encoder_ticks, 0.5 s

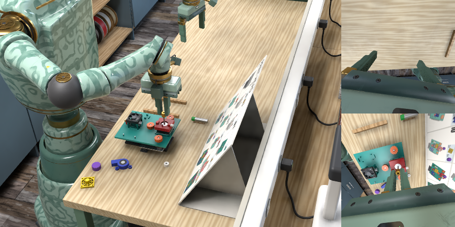R joints 90 34 -87 97 120 -109 8, 489 -150 135, 0 0 -100, 100 0 0, 12. L joints 95 65 -92 113 122 -105 65, 432 317 151, 1 0 -100, -29 -96 0, 110. Torso joints 357. Base. Camera 973 -1252 1055, -31 73 -61, 94 34 -6
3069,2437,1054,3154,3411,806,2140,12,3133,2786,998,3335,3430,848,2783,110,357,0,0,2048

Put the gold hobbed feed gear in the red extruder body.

3062,2437,1054,3153,3402,811,2137,9,3132,2786,998,3335,3430,848,2783,110,357,0,0,2048
